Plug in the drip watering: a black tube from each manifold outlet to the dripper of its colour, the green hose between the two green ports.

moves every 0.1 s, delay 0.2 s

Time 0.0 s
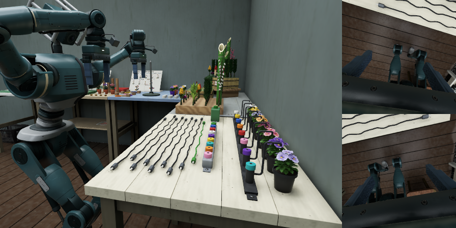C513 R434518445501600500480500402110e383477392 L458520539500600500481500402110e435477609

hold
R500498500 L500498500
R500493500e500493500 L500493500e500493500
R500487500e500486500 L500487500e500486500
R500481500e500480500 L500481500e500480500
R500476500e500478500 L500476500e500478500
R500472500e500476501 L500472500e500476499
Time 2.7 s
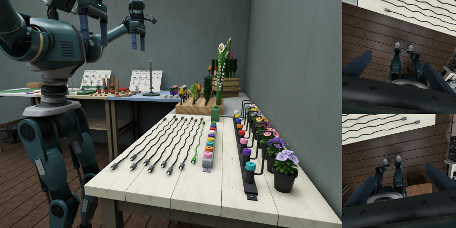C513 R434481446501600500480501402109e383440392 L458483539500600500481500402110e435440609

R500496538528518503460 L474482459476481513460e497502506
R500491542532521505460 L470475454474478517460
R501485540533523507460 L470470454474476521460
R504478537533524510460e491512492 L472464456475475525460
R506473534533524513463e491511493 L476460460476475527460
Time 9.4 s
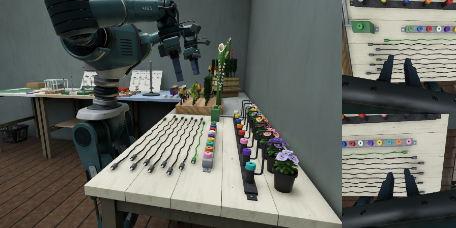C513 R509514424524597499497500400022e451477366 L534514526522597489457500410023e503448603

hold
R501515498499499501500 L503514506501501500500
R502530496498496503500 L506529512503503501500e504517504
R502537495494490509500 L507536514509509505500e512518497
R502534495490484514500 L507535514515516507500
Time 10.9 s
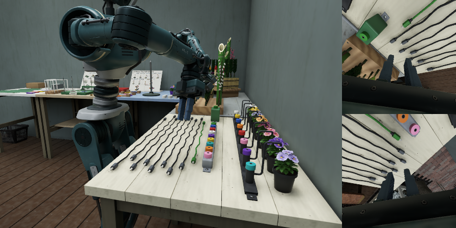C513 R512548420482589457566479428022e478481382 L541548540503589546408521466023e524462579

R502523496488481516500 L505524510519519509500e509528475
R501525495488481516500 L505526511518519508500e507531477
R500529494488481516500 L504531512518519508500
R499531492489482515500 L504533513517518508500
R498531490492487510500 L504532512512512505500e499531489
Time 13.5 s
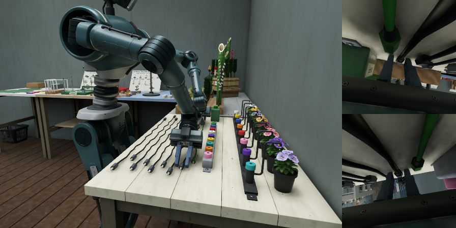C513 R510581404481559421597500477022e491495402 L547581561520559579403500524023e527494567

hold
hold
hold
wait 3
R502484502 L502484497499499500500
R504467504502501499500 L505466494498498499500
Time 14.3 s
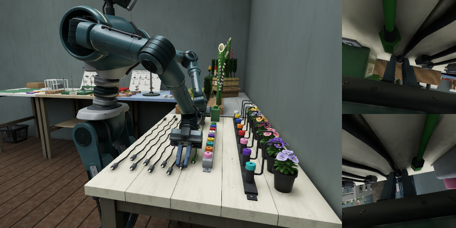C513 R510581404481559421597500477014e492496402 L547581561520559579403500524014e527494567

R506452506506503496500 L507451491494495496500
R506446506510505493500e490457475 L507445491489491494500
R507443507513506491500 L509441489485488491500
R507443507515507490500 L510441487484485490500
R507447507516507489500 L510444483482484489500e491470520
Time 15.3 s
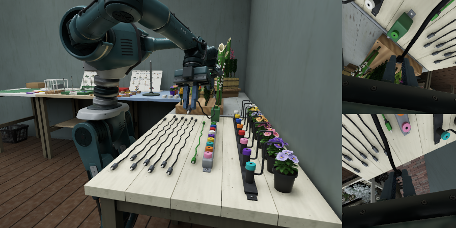C513 R517534411492590457589487457014e475466380 L556532545515585550407529478014e523468584

R509488507518508488500 L514480455480483488500
R509492507519508488500 L514484453480483488500
R509495507519507488500 L514488452480484488500
R509495507519507487500 L514489451479483487500
R510496507518508487500 L515490449479483487500e506500483
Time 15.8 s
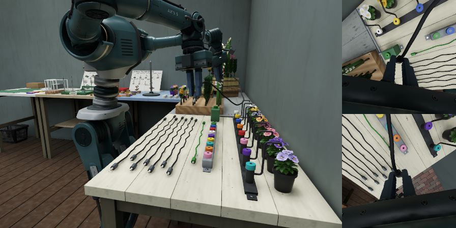C513 R521525415509599490579487440014e462465371 L564520521524595522428533439014e524464580

R510497508518508488500 L516492448479483488500e507500478
R511500508518508488500 L517497444479483488500e508505473
R511505508518507488500 L517505443480484488500e508510470
R512520506517507489500 L515522450482485489500
R512536504515506490500 L513540461484486490500
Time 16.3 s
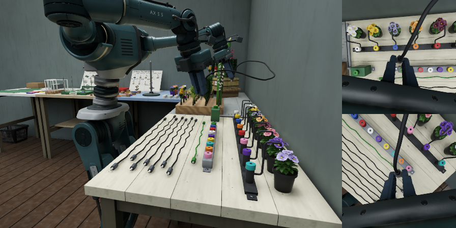C513 R527524419532593519567493426014e449471365 L573517493543590497458517411014e528465568

R510549502511505492500e494519499 L510555477487490492500
R508554500507503494500e501517501 L507560489491493494500
R507554500e509517503 L504560497
R506552499501500499500e514517505 L502558500499499499500
R505541498 L502547500
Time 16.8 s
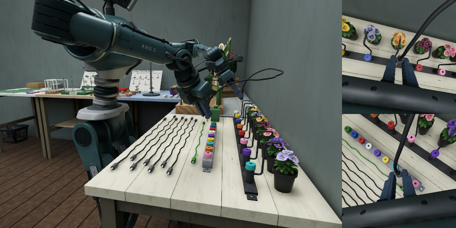C513 R532546421547581535560500420014e444480364 L578540478557581486477500403014e531480557

R503531498 L501535500
R501517499 L500518501
hold
hold
hold
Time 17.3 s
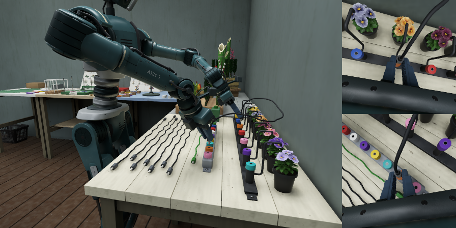C513 R534563420547581535560500420014e449487366 L579559478557581486477500403014e529492554

hold
hold
hold
hold
hold
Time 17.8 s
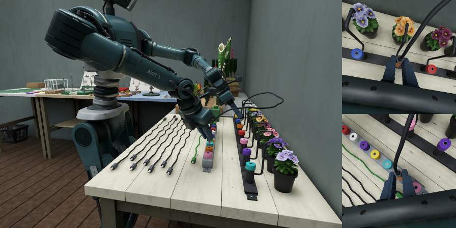C513 R534563420547581535560500420014e449487366 L579559478557581486477500403014e529491554

hold
hold
hold
hold
hold
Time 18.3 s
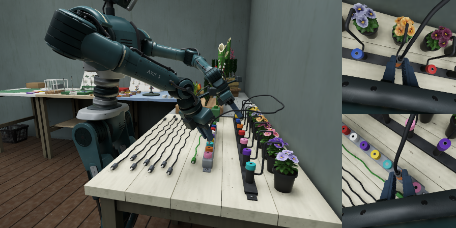C513 R534563420547581535560500420014e449487366 L579559478557581486477500403014e529491554

hold
hold
hold
hold
hold
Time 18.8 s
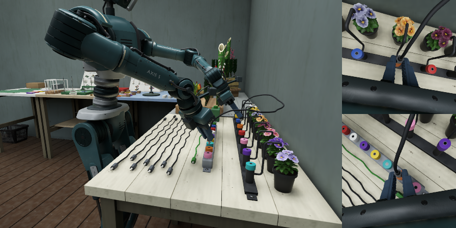C513 R534563420547581535560500420014e449487366 L579559478557581486477500403014e529491554

hold
R500503501 L500504500
R501506501 L500507501499500500500
R501508500 L500509501
R500508500 L500508501
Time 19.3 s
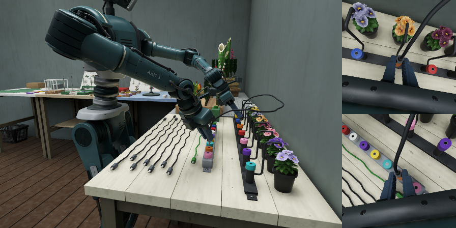C513 R534563420547581535560500420014e449487366 L579560478557581486477500403014e529492554

R499508500 L499508500
R499506499500500501500 L500507500
L500504501e500499499
R499503500
hold
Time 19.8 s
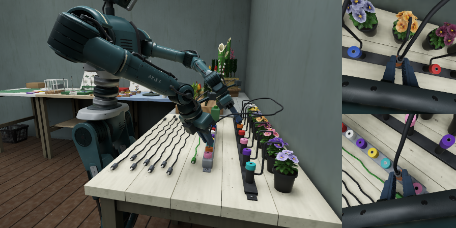C513 R535566420547581536560501420014e450489367 L579563478558580486477499403014e529494554

hold
R499506500 L500506501501500501500
R498508499499500502500 L500509501501500502500
R497511499 L499512502
R497514498499500503500 L499513502502499503500
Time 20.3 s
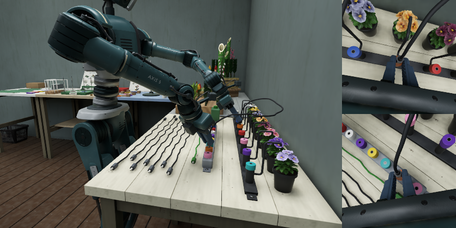C513 R535567420547581536560500420014e450489367 L579564479558580485477499403014e529494554

R496516498499500504500 L499517502
R496518497499500505500 L499520503502500504500
R495520497 L498522503502500504500
R495522497498500506500 L498521503
L498521503502499505500
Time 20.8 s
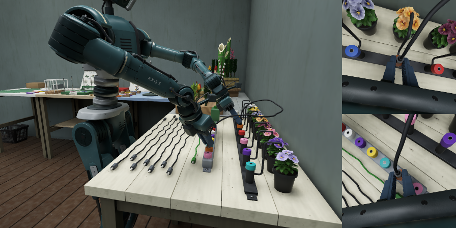C513 R535568420547581536560501420014e451489367 L579565478557581486477499403014e528495553

hold
hold
hold
R496513498499500504500 L499515503501500504500
R498508498499500502500 L499509502501500502500
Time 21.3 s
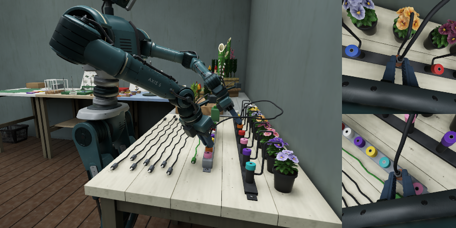C513 R535569420546581536560501420014e451490367 L579566478558580486478500403014e528496553

R499502499499500501500 L500503501500500501500
R501498500499500500500 L500498500500500500500e501496501
R501497500 L501497500e501495500
R501497500500500499500 Le501496499
hold
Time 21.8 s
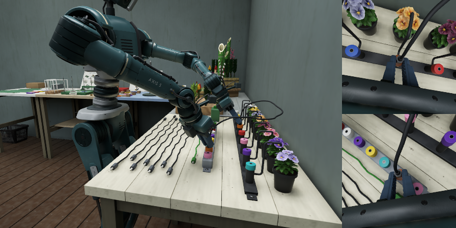C513 R535569420546581536560501420014e451490367 L579566478558580486477500403014e528495554

hold
R500500500500500500500 L500500500500500500500
hold
hold
hold
hold
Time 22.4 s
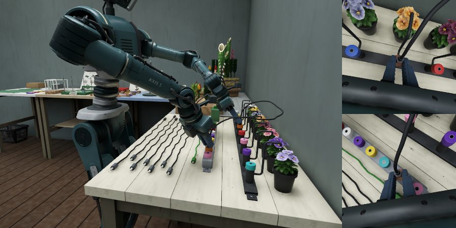C513 R535569420546581536560501420014e451490367 L579566478557581486477500403014e529494553

hold
hold
hold
R500500500500500500510 L500500500500500500510
R500500500500500500509 L500500500500500500509
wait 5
R497494498 L495491501499500499500
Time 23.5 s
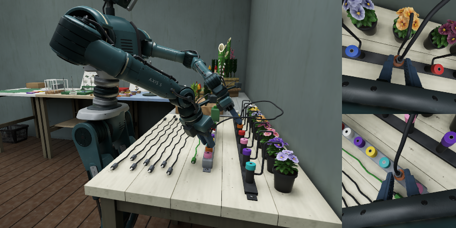C513 R535569420546581536560501420023e451490367 L579565478557581486477500403023e529494553

R493483495500500499500 L486476504
R489475492495498502500 L477466509504504502500
R487474491488495507500 L471464515512510507500
R488476491484493511500 L470472522518514511500e503467511
R489480492482493512500 L473486528520516512500
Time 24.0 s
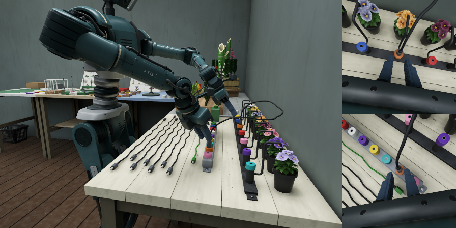C513 R531561418544584532562498421023e447487365 L572555481556582487473503404023e529490558

R488485493482492512500 L477498531521517513500
R487488494482492512500 L480504530521517513500
R485493494482493513500 L483507529521517513500
R484498495482493513500e522490508 L484508528521517513500
R483503496482492512500e525490510 L484508527521517513500
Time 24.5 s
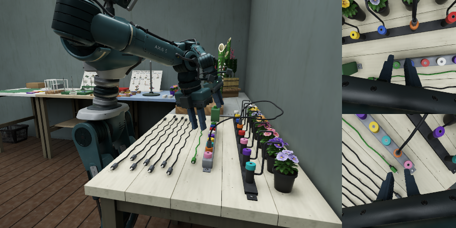C513 R524552414522597507573488433023e453480366 L559550495535594506444526421023e530478563

R485506497482492512500 L485508526521517512500
R485509498482493512500 L485508526521517512500
R485509498482493512500 L486507525520516512500
R485509498482493512500 L485507527521516513500
R485508499482493512500 L485507527521516513500e502498489
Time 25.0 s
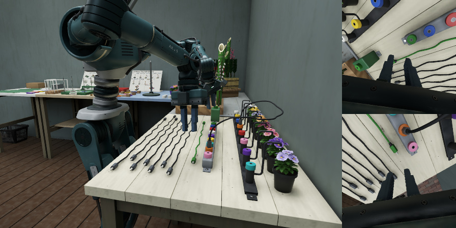C513 R516555412501597475584486448023e466476372 L551554510519592534417533456023e530477561

R484509498482493512500 L484508527520517512500
R484510497482492512500 L484508528520517512500
R485512497483492512500 L483510530520517512500
R486515496483493512500 L483511532520516512500
R489519494482493512500 L483517534520516512500
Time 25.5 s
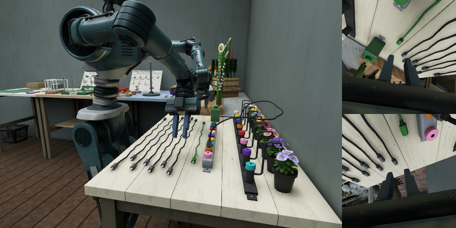C513 R508560411487582444593490464023e480479383 L542558524514578561402522495023e531477555

R492522492483493511500e520520529 L485525535519515511500
R495524491487494508500 L491530530514511508500
R497524491493497504500 L498532520
R498517493 L501523510
R499507497500500500500
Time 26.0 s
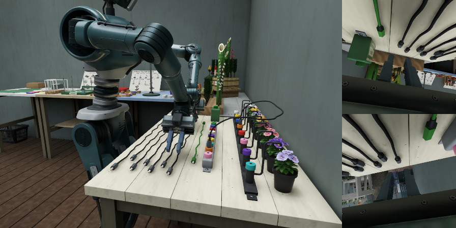C513 R503571407482559422597500477023e490488397 L535570541519559579403500523023e530486552

hold
hold
R500501499 L501501500
R499504495 L502504504
R498507491 L502506509500501500500
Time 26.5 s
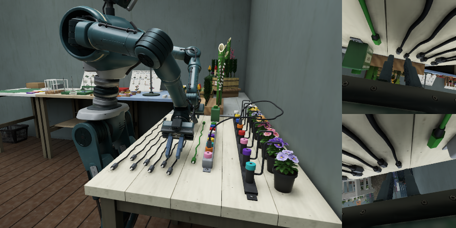C513 R503574405481559421597500477023e490492398 L535574543519559579403500523023e530489553

R497509488 L503508513
R496510487 L504510514500501500500
R496509488 L504510513
R497508489 L503509511
R498507490 L502508510e498506509
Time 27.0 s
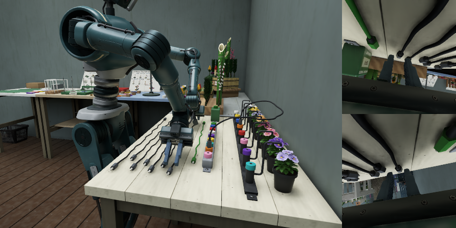C513 R501578400481559421597500477023e488493395 L537578549519559579403500524023e529491555

R498506492 L502506508e497508511
R499503496 L502503504
hold
L500500500
R500500500500500500477 L500500500500500500477
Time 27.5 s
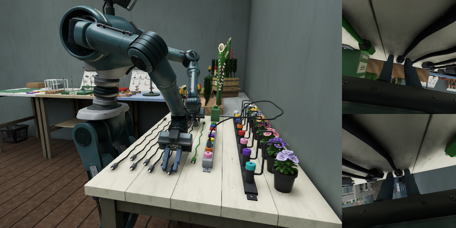C513 R501581396481559421597500477023e486494394 L538581553520559579403500524023e528494559

hold
hold
hold
hold
hold
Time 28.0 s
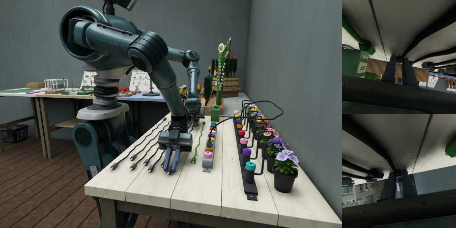C513 R501581396481559421597500477014e486494394 L538582553520559579403500524014e528494559

R503484502501500500500 L503483497499500500500
R505466504502500500500 L506466494498499499500
R507452506506501498500e495463485 L508451491494496498500
R507446507509503496500 L509445490490493496500
R509442508513503494500 L511440489487491495500
R510442510515503494500 L512440488485490494500e492460529
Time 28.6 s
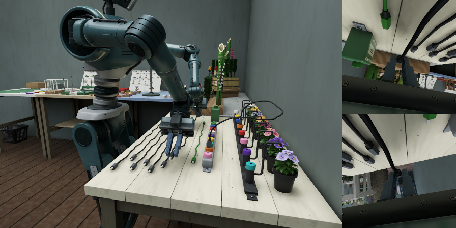C513 R503566398482564425597499476014e485485390 L541566550518563575402504520014e529485564

R512445517517504493500 L514442485483489493500e490463526
R515449525518504493500 L516445482481488493500e489470522
R520456536519504492500 L520451478479487492500e489476520
R523465545521504491500 L522459476477486492500
R525476551522505490500 L523468474477485492500
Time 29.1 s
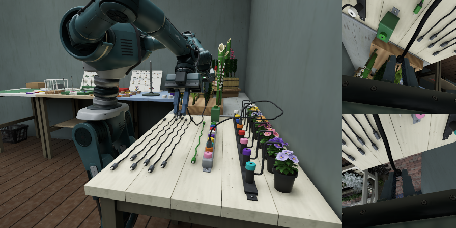C513 R510534410489587452595495468014e473464379 L549533540514584552402521493014e524463580

R526484554522505490500e509497508 L524476474477485491500
R526490556522505491500e511499509 L524482474476485490500
R526493557523504490500 L522486475476486491500
R526496558523504490500 L522488475475485491500
R526497559523504490500 L523490474476485491500
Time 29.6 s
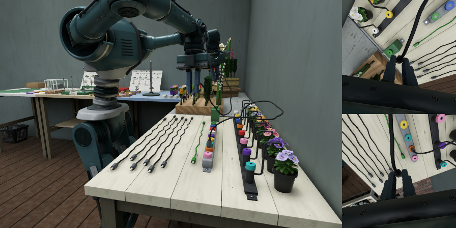C513 R522525436501599487591494459014e476462382 L561521528519596520412526460014e521461584

R527498560522505490500e514514511 L524492473477485491500
R528499562522505490500e517514516 L525494472476486491500
R528502563521504490500e519516520 L526497472477486491500
R528507560520504491500e518522520 L524505474480487492500
R526521553518503492500e516528521 L522522476482489493500e502506498
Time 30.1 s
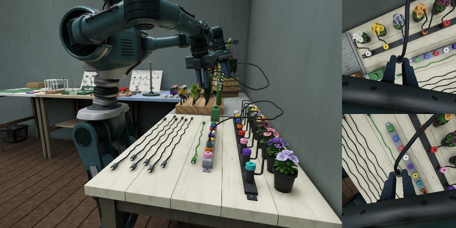C513 R536524468519595526587497450014e484469389 L574516514534593485431514429014e520464588

R524537543515503493500e513534519 L520539479484491494500e504523497
R518550526510502495500e507536514 L514552487489494495500
R512556511506501497500 L508560494494496497500
R508557502 L504562497
R506555498 L502558498
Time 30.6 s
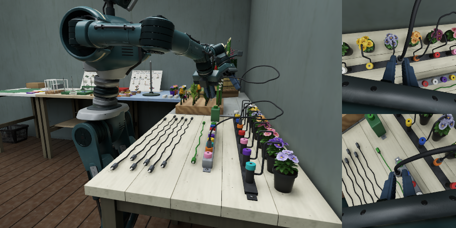C513 R548539490530582549584501446014e492483399 L584534504548582468445500417014e522474586

R504545498 L501547500500500500500
R502534499 L501535501e501515493
R501517499 L500518500
hold
hold
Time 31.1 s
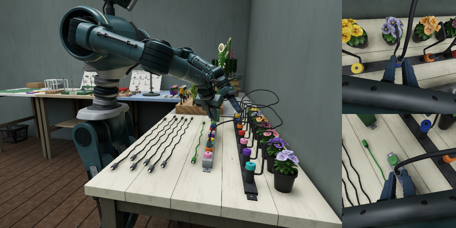C513 R551562490531581550584501445014e491498403 L585558503549581467445499416014e523488582

hold
hold
hold
hold
R501503500 L500503501
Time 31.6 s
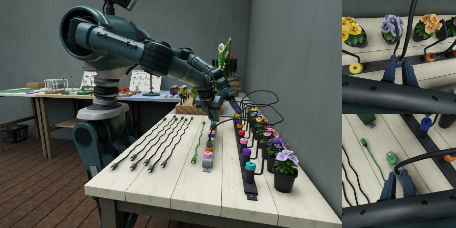C513 R551563490531581550584501445014e491498403 L585559503549581467445499416014e523488582

R502506501500500499500 L500507501
R501508501 L500509501
R501508500 L500508500
R500507499 L500507500
R499506499 L499507501
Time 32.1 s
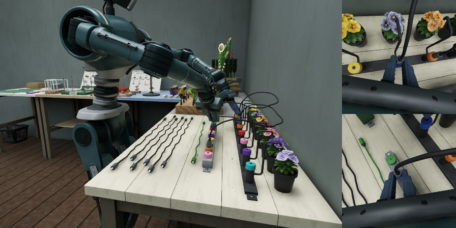C513 R551566490532581550584500446014e491500404 L585562503549581467445499416014e523490581

hold
hold
hold
R500505498499501501500 L500507502
R500508498498501502500 L500510502501499502500
R499511497498500502500 L499513503502499502500
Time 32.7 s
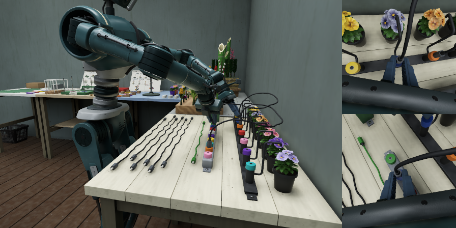C513 R551567490532580550584500446014e491501404 L584563503549580467445499416014e523491581

R499513496498500503500e502501503 L499516504503500503500
R499515495498500503500e502501503 L499518504
R499518495497500503500 L498522505503499504500
R499520494496500504500 L498525506
R498521494 L498527506504499505500
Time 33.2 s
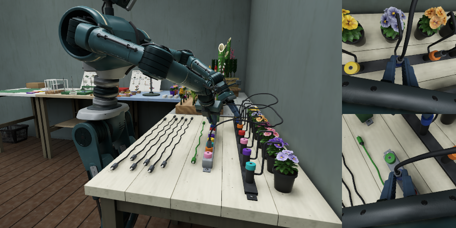C513 R551568490532580551584501445014e491501405 L584564503549581466445499417014e523492581

R498519494
L498523506
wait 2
R499516495 L498519505503500504500
R499512496497500503500 L499515504503500503500
R499508497498500502500 L499510503502500502500e501498498
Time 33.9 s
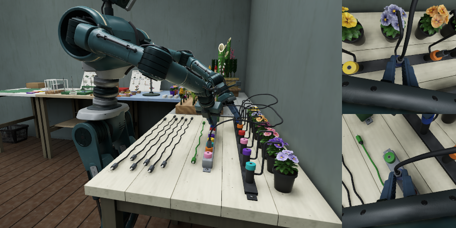C513 R551569490532580551584501446014e491502405 L584566503549581467445498416014e523493580

R500504498499500501500 L499505502501499501500
R500501500499500500500 L500501501501499500500
R500498500 L500498500500500500500
R501498500500500500500 L500497500
hold
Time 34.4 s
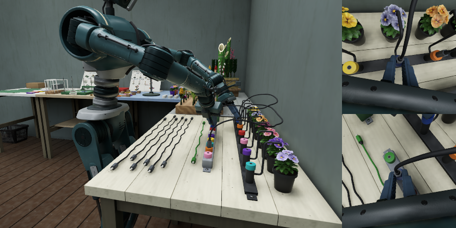C513 R551569490532580551584501446014e491501405 L584566503549580467445499416014e523492581

hold
L499499500
hold
hold
hold
hold
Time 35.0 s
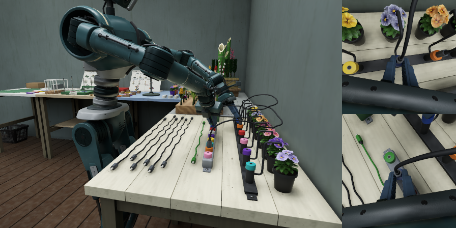C513 R551569490531581550584501446014e491501405 L584566503549581467445499416014e523492581

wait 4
R500498501500501499510 L500500500500500500510
R500498501500501499509 L500500500500500500509
hold
hold
hold
R500499500
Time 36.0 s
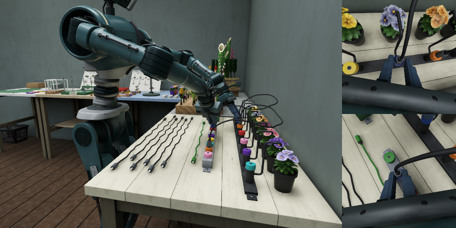C513 R551569490532581550584501445014e491501405 L585566503549580467445499416023e523492581

hold
hold
hold
hold
R498493497 L496492503
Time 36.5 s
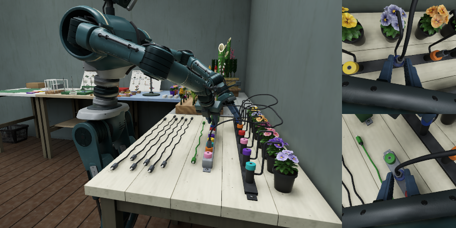C513 R551568491532580550584501445023e491501405 L584566503549580467445499416023e523492581

R496479493 L489477507
R493463489498499501500 L481466514505503501500
R490452486494498503500 L473463520513508505500
R486449480487497506500e504456490 L469471524520512508500
R480453472481496508500 L468485525523515509500
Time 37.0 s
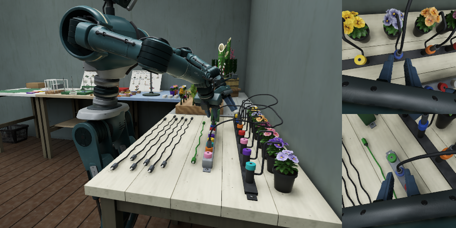C513 R549557487531582549584500446023e490496401 L579555507547583469443502418023e521487586

R474468466477496510500 L470498525524515510500
R470486461476495511500e501480499 L472504525525515510500e505485492
R468501459474495512500e501477503 L473507524525515510500e507487488
R469511461474495512500e504478507 L475509522525515510500
R471515464474495512500e507485512 L476509522524515510500
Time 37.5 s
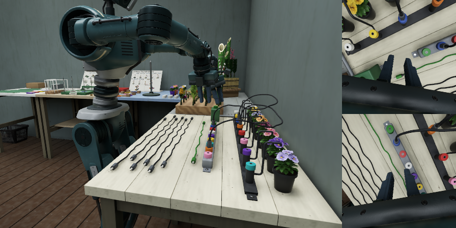C513 R537541470515597517588495453023e491477396 L563550520528596498422521441023e521475588

R471517464474495512500e508493514 L477509521524515509500
R471517463473495512500 L477509521524515509500
R471516464474495512500 L476508521524514509500
R470516463474495512500 L476508522524514509500
R469517462474495511500 L475509522525514509500
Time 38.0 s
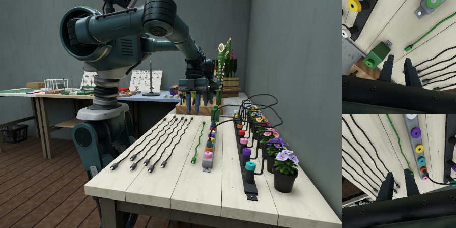C513 R521548450495595470593493464023e494470402 L550555531515593534406525475023e525472579

R468519460475495511500e507510514 L474510523524514509500
R467522458476495511500 L473511525524514510500
R468526458478496509500 L473517528523514510500
R473530463483497507500 L476525529522513508500
R481532470490498505500 L483531526516510506500e501525483
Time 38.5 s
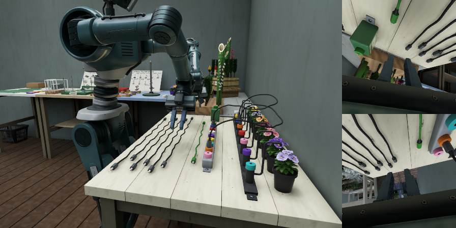C513 R504559429483569430597498475023e497475408 L536560544514572568401511510023e529476568

R490532480496499502500 L493533519508505503500e499522491
R496524489 L500525511e499513497
R498512496 L501513505
hold
hold
